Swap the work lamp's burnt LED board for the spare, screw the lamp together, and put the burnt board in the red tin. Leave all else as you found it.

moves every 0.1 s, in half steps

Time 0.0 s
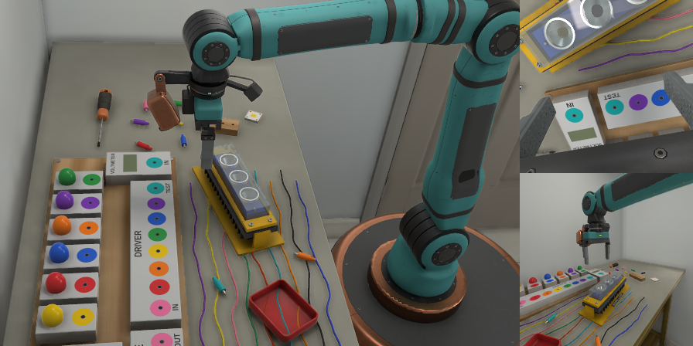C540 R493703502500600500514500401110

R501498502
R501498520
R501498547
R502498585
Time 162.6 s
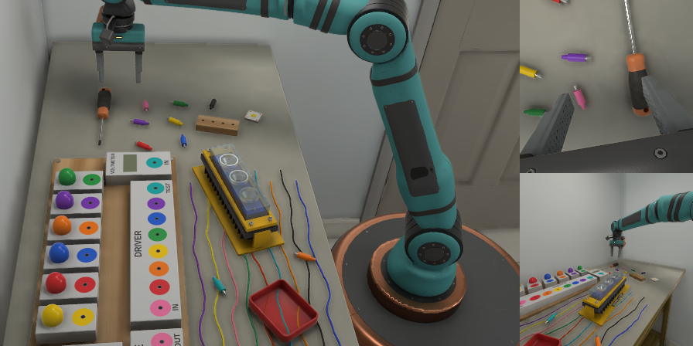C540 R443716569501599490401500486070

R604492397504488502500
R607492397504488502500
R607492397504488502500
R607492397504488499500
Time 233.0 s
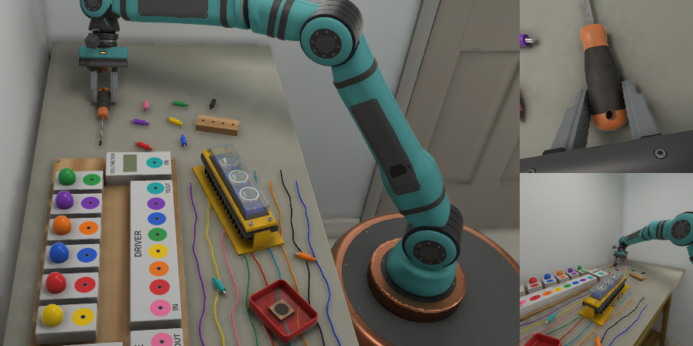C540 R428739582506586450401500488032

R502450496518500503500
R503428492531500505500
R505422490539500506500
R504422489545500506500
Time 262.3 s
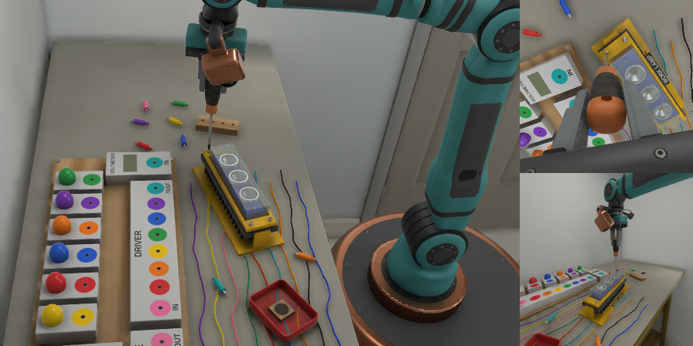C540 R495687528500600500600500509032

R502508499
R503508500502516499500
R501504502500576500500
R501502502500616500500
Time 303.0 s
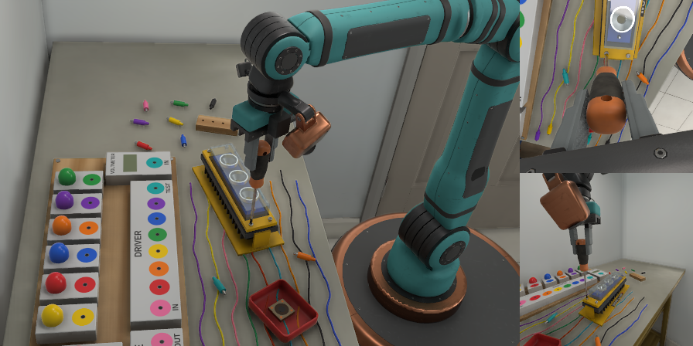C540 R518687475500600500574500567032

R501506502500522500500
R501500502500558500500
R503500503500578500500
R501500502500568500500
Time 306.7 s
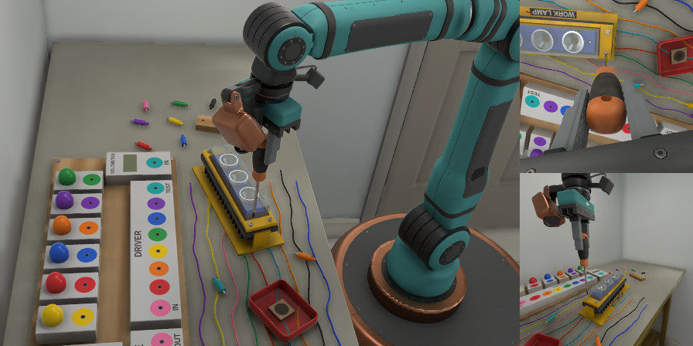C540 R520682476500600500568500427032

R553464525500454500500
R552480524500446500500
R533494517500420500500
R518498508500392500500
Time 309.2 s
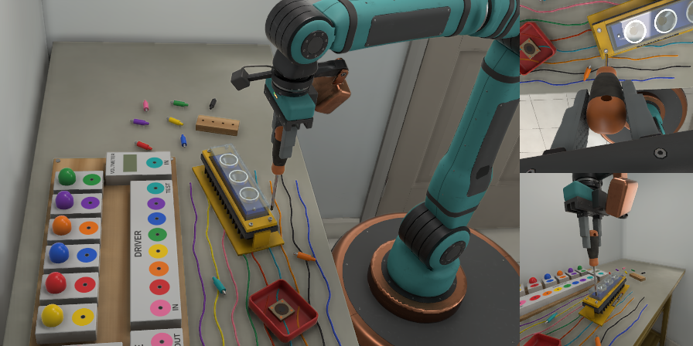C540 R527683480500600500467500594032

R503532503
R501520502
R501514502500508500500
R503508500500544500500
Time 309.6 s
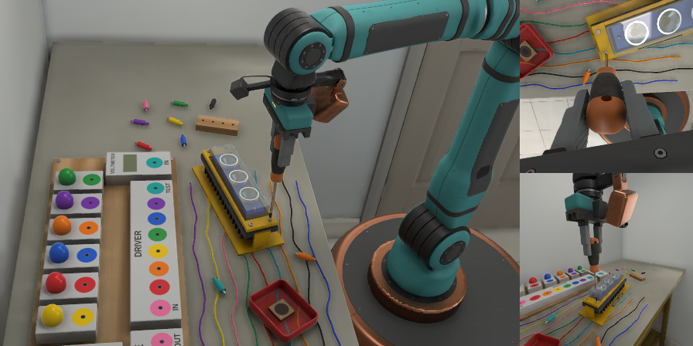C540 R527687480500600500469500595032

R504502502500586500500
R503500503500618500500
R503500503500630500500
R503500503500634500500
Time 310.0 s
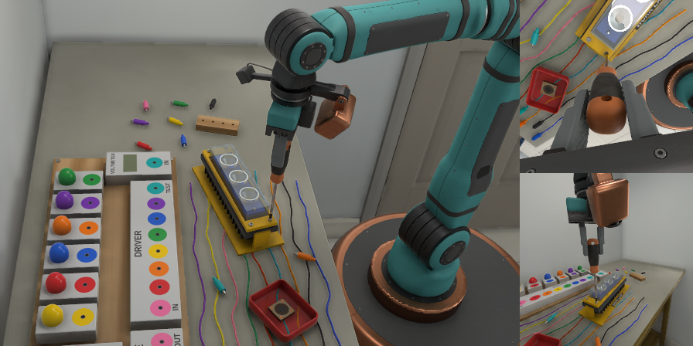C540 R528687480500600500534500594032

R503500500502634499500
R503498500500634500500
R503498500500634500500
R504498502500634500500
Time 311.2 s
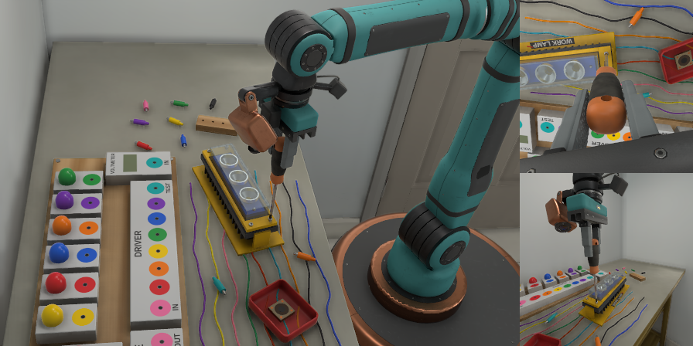C540 R528688479500600500543500410032

R501500502500634500500
R501500502500634500500
R501500502500634500500
R501500502500636500500
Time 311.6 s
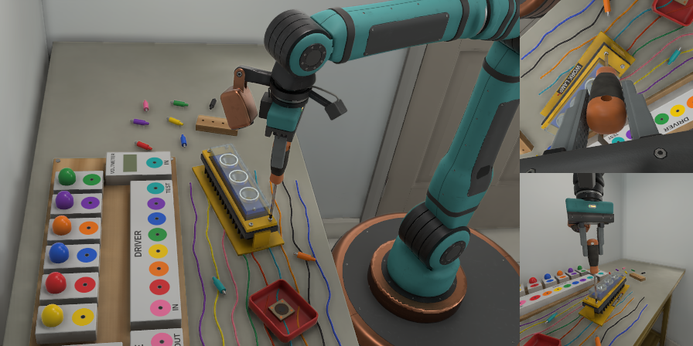C540 R527688480500600500466500406032

R501500502500636500500
R501500502500634500500
R501500502500634500500
R501500502500634500500
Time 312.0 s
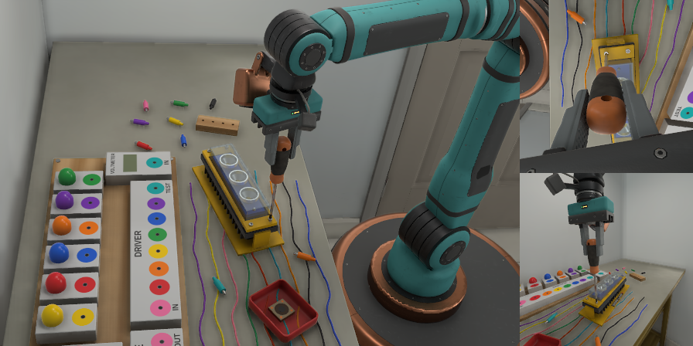C540 R527688480500600500409500458032

R501500502500634500500
R501500502500634500500
R501500502500634500500
R501500502502634499500
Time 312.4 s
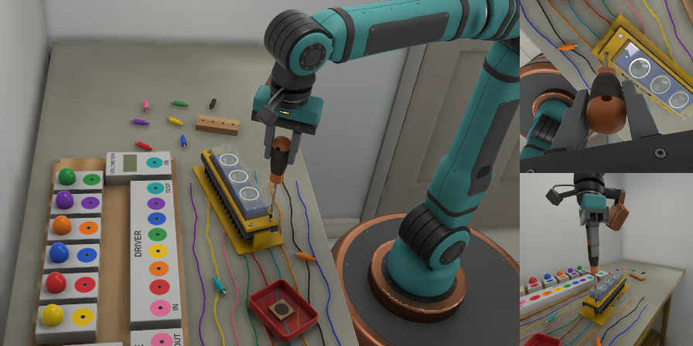C540 R527688480500600499406500534032

R501500502502628499500
R501500502500592500500
hold
R504500502501516502500
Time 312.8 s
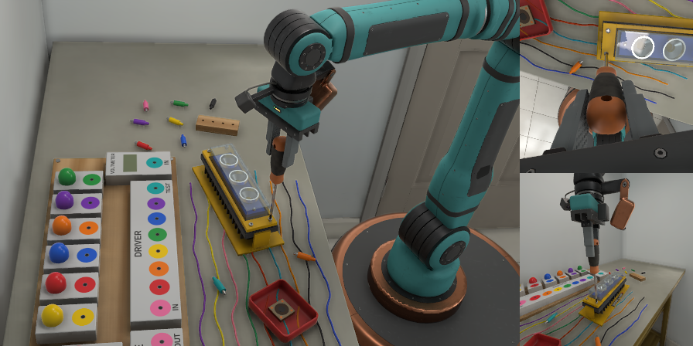C540 R527688480500600499434500575032

hold
hold
R501500502
R501496502500490500500
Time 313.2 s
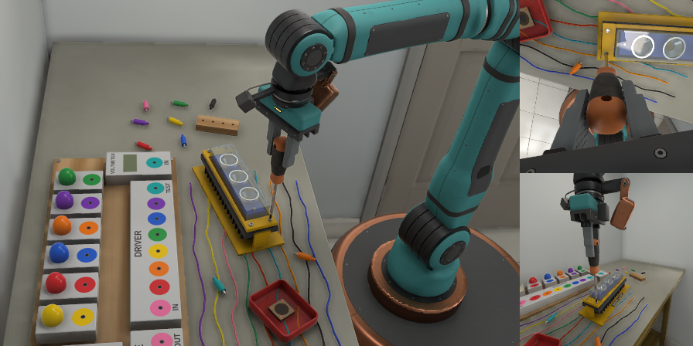C540 R528688480500600500434500575032

R501488502500476500500
R501486502500446500500
R501486502500408500500
R500494500500378500500
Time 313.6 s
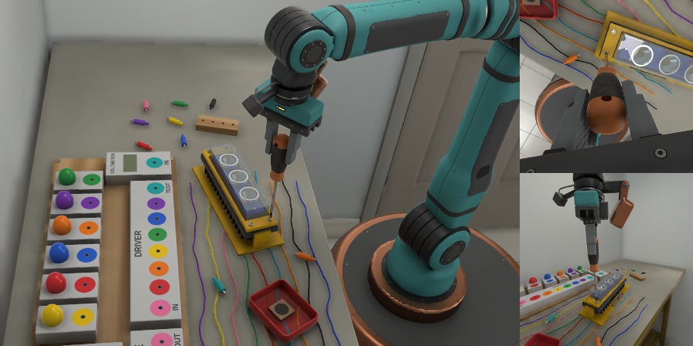C540 R527686480500600500412500548032

R500496500500364500500
R503498500501360502500
R504498502501358502500
R504498502501358502500
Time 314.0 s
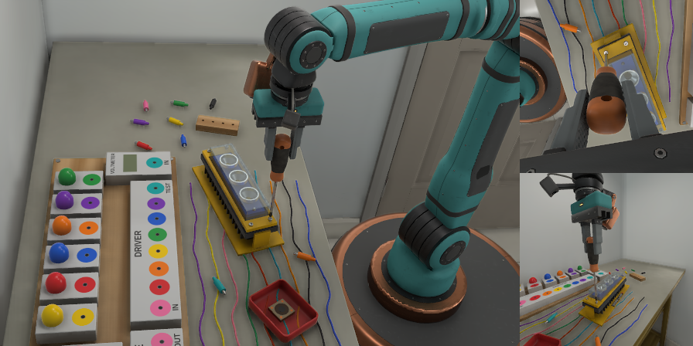C540 R527686479500600500405500469032

R503498500500358500500
R503498500500358500500
R501498502500358500500
R503498503500358500500
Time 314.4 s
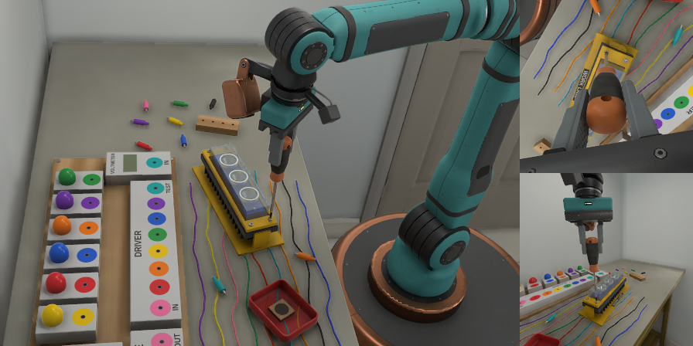C540 R527686479500600501459501409032

R503496503499358498500
R503498503499358498500
R501498502499358498500
R501498502498358501500
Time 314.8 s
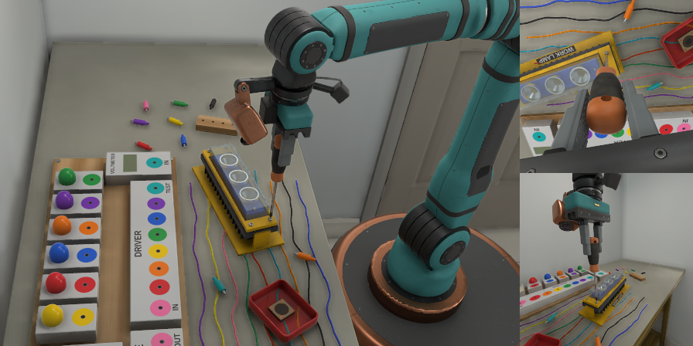C540 R527686479500600500540500408032

R503496500498356501500
R504496502500356500500
R503498503500356500500
R503498503502358499500
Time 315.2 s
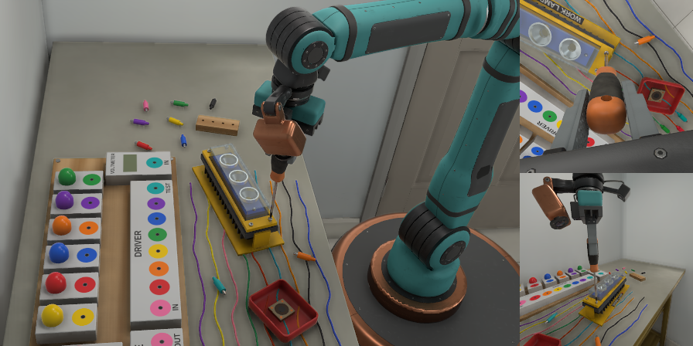C540 R528686480500600500595500468032

R501498502499358498500
R501498502500358500500
R501498502500358500500
R501500502500378500500
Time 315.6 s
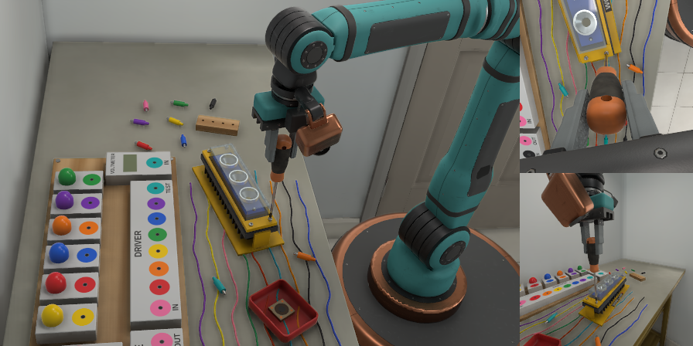C540 R528686480500600500588500548032

R501506502502416499500
R501508502502480499500
R501506502500548500500
R503502503500600500500
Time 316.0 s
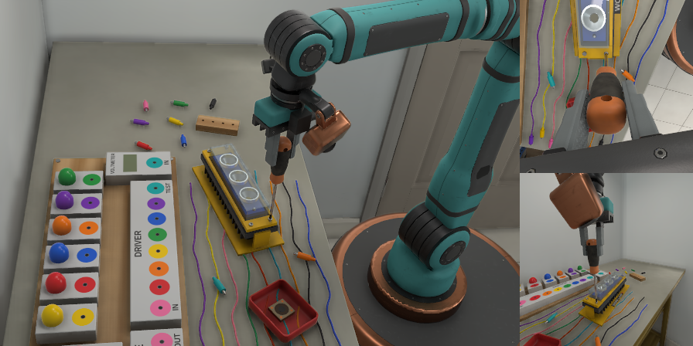C540 R528688480500600500579500561032

R503500503500626500500
R503500500500634500500
R503500500500636500500
R503500500500638500500
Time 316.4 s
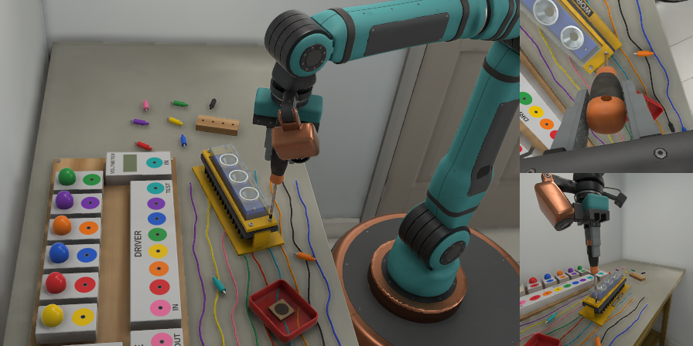C540 R528688480500600500598500481032

R501500502500638500500
R501500502500638500500
R501500502500638500500
R503500500500638500500
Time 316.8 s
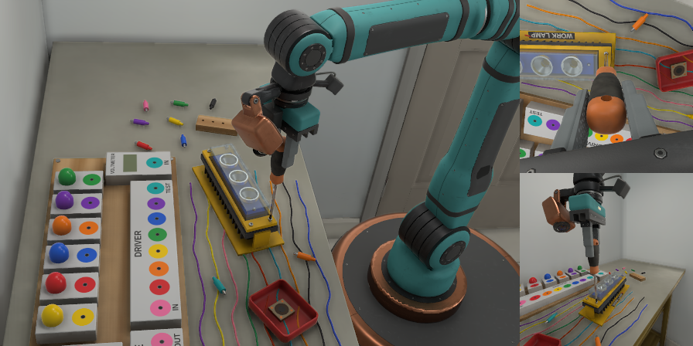C540 R528688480500600500555500416032

R503500500501638502500
R500500500503638500500
R500500500502636499500
R501500502500636500500
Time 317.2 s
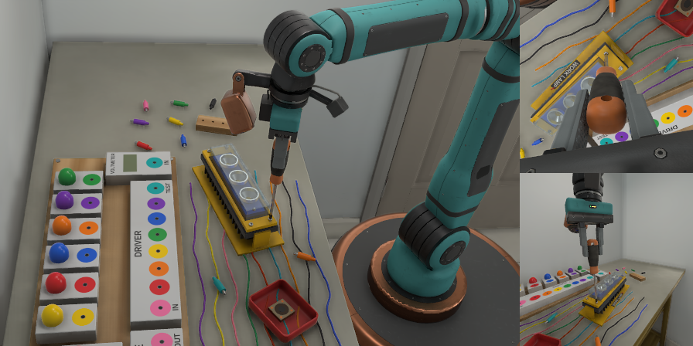C540 R527688479501600500479500402032

R501500502501638502500
R503500503501638502500
R501500502500638500500
R501500502500636500500
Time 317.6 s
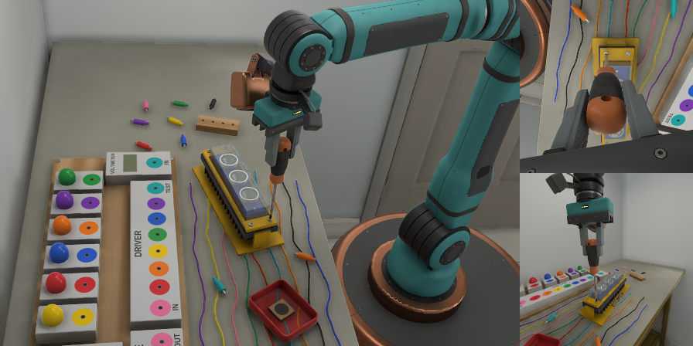C540 R527688480500600500420500439032

R501500502500636500500
R501500502502636499500
R501500502502636499500
R501500502502636499500
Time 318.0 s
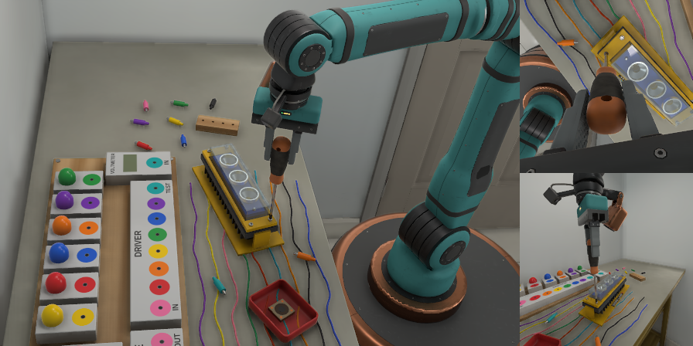C540 R527688480500600500403500524032

R503500503500638500500
R503500503500614500500
R503500503500572500500
hold
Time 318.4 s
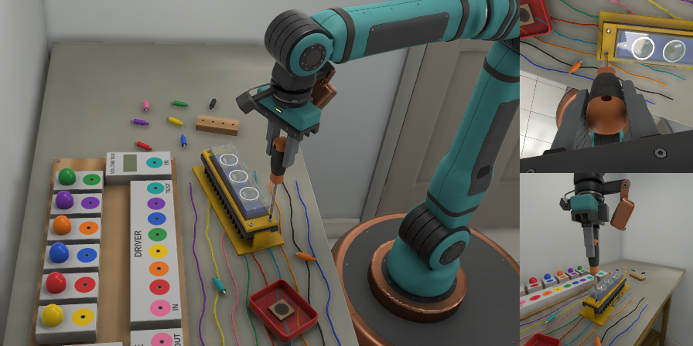C540 R527688480500600500433500575032

hold
hold
hold
R503492500502482499500
R502486499502462499500
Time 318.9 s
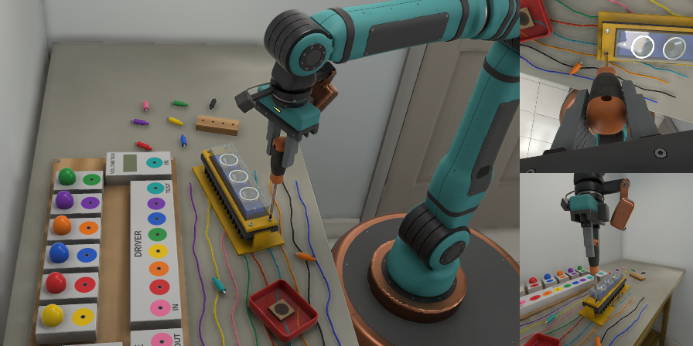C540 R527688480500600500433500575032

R502486499500424500500
R501490502500392500500
R501496502498370501500
R501496502501360502500
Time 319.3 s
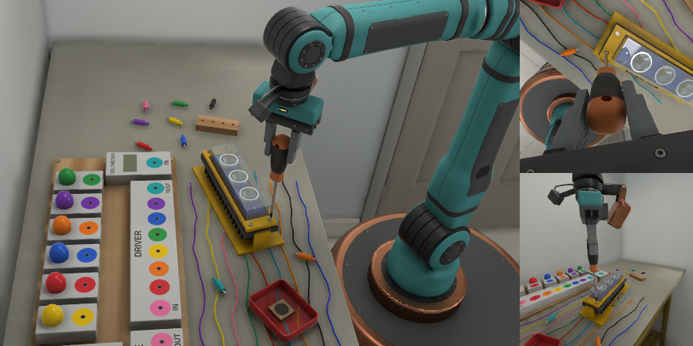C540 R527686480501600500405501530032

R503498500500358503500
R504496502500358500500
R504498502500358500500
R501498502500358500500
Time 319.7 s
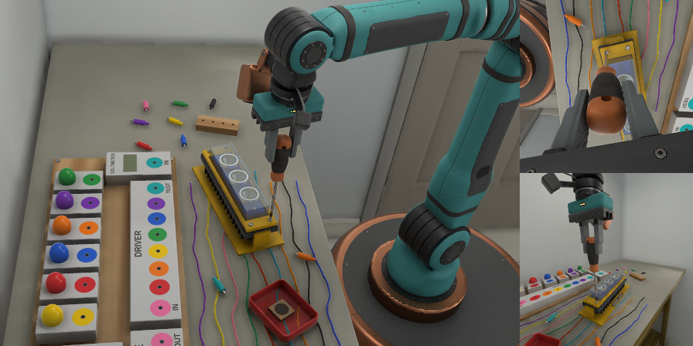C540 R527686479500600500414500450032

R501498502498358501500
R503498500498358501500
R504496502500358500500
R504498502500356500500
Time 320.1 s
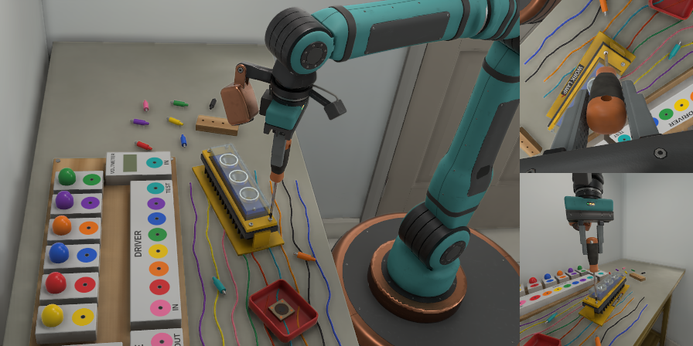C540 R527686479500600500469500405032

R503498503500356500500
R503498503500358500500
R503498503500358500500
R501498502500358500500
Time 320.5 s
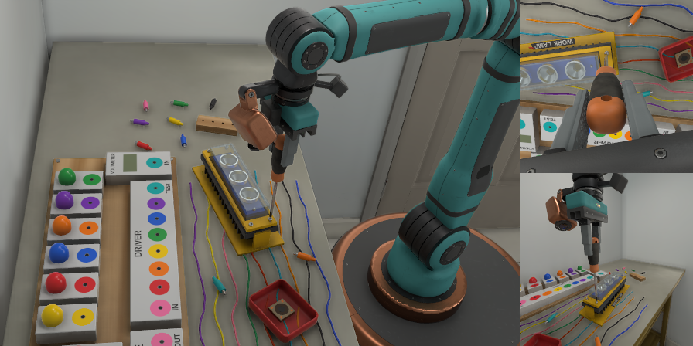C540 R528686480499600500558501419032

R501498502499358498500
R501496502499358498500
R501496502500358500500
R501498502500356500500
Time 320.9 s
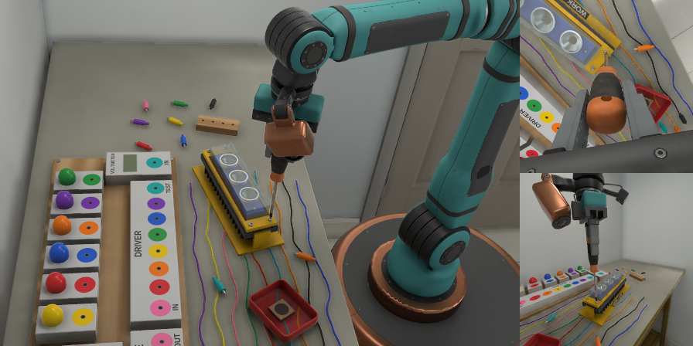C540 R528686480500600500599500488032

R501498502500356500500
R501500502502364499500
R501504502500398500500
R501508502
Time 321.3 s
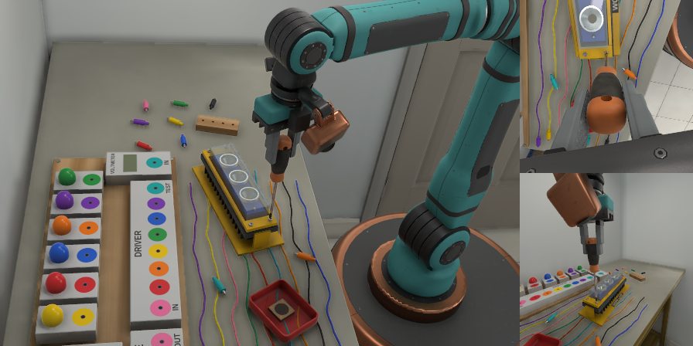C540 R528687480500600500579500561032

R503508503500516500500
R503502503500576500500
R501500502500616500500
R501500502502632499500
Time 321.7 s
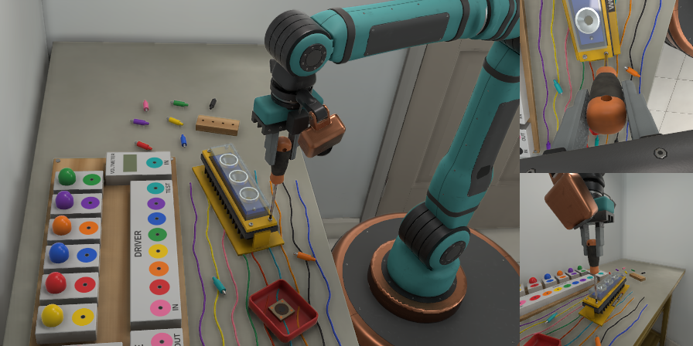C540 R528688480500600500592500539032

R503500500502636499500
R503500500501638502500
R503500500501638502500
R503500500500638500500
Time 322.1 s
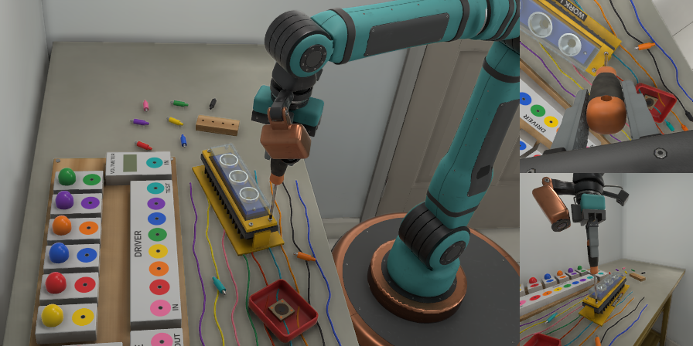C540 R528688479500600500593500463032

R501500502500638500500
R501500502500640500500
R501500502500640500500
R501500502500638500500
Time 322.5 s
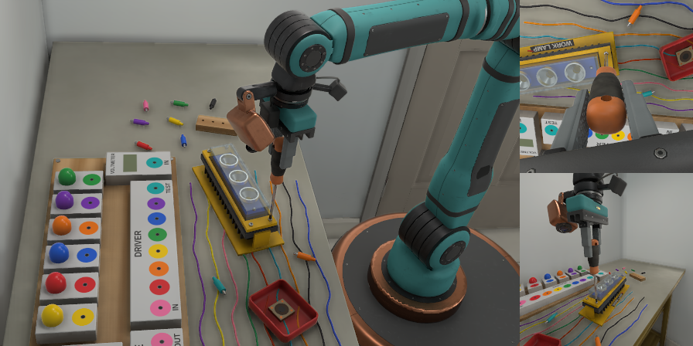C540 R527688479500600500537500407032

R501500502500638500500
R501500502500638500500
R501500502500638500500
R501500502502638499500
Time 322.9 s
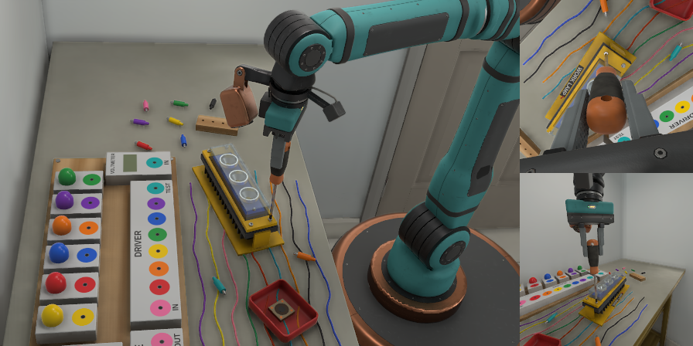C540 R527688480500600500460500408032

R503500500502638499500
R503500500503638500500
R503500500501638502500
R501500502500638500500
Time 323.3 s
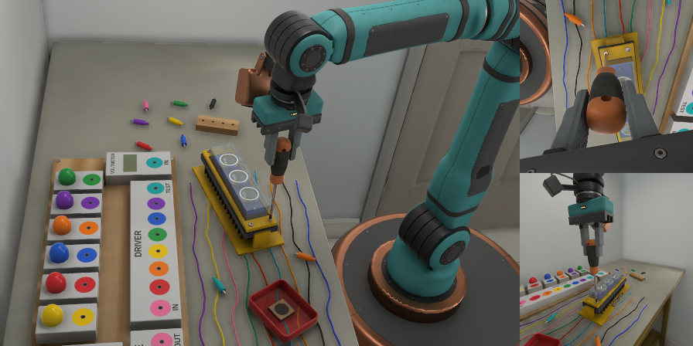C540 R528688479500600500407500464032

R501500502500640500500
R501500502500640500500
R501500502500638500500
R501500502500630500500
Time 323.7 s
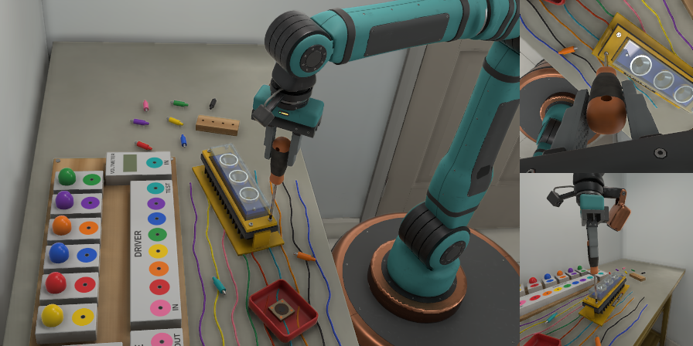C540 R528688480500600500409500542032

R501500502500594500500
R501500502
hold
R501500502500506500500
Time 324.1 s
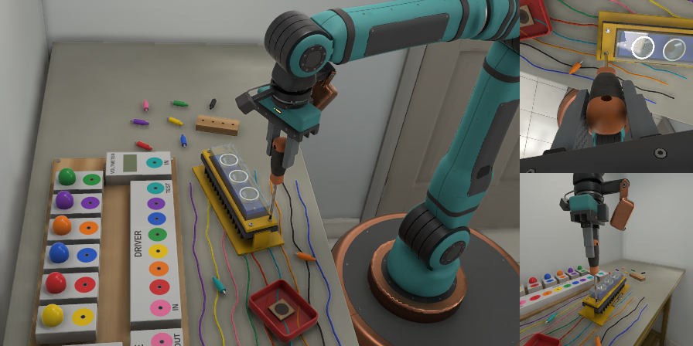C540 R527688480500600500433500575032

hold
hold
hold
R501492502500484500500
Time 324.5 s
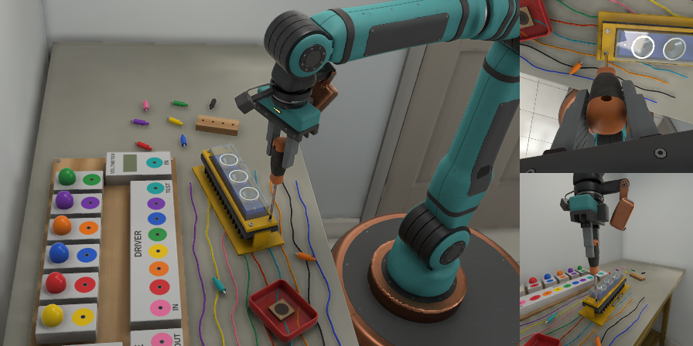C540 R527688480500600500434500575032

R501486502500464500500
R501486502500426500500
R503490500500394500500
R503496500500370500500
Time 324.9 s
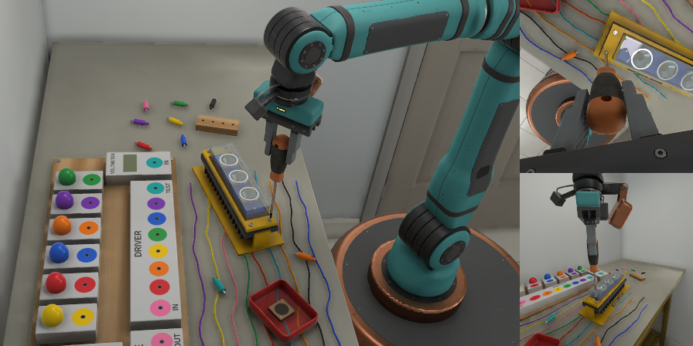C540 R527686480500600500408500539032

R503496500500360500500
R503496500500358500500
R501498502498358501500
R501498502498358501500
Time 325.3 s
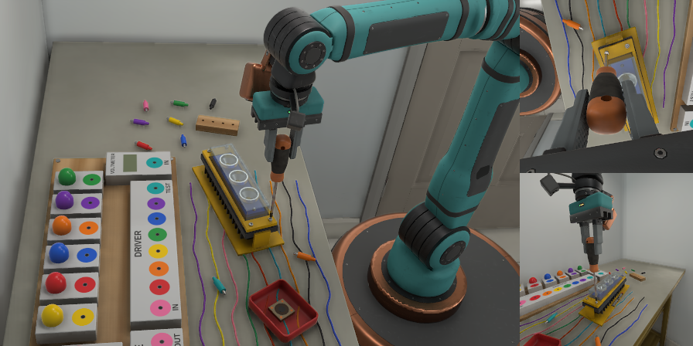C540 R527687479500600500409500459032

R503498503498358501500
R504498502500358500500
R504498502500358500500
R503498500500358500500
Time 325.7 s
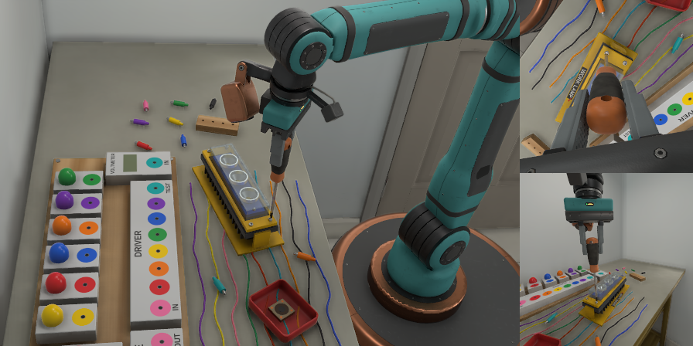C540 R528687479500600500469501405032

R501498502498358501500
R501496502498358501500
R503498503498356501500
R503498503500356500500
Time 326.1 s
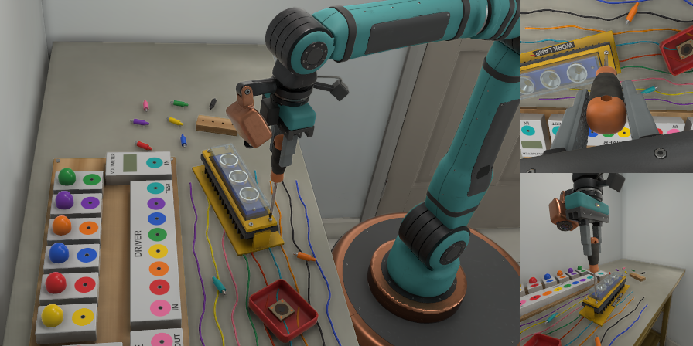C540 R528687479500600500550500413032

R503498503500356500500
R501496502500358500500
R501496502500358500500
R501498502500358500500
